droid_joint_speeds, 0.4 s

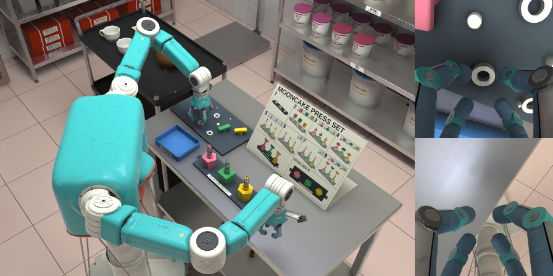R joints 84 45 -72 77 -88 90 27, 547 -205 104, -1 0 -100, -93 -36 1, 27, tips 0 -20 123, 20 0 123, 0 20 123, -20 0 123. L joints 71 98 -84 128 -89 68 64, 333 407 52, 0 0 -100, 95 32 0, 34, tips 0 24 123, 24 0 123, 0 -24 123, -24 0 123. Torso joints 425. Base. Camera 319 -1009 1339, 2 71 -71, 100 -4 -1

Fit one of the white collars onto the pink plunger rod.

[0.00, 0.00, 0.00, 0.01, 0.00, 0.00, 0.00, 0.79, 0.000, 0.000, 0.000, 0.000, 0.000, 0.000, 0.000, 0.000, 0.000, 0.000, 0.000, 0.000, -0.12, -0.09, -0.06, -0.04, -0.15, -0.12, 0.06, 0.73, 0.000, 0.000, 0.000, 0.000, 0.000, 0.000, 0.000, 0.000, 0.000, 0.000, 0.000, 0.000, 0.000, 0.000, 0.000, 0.000]
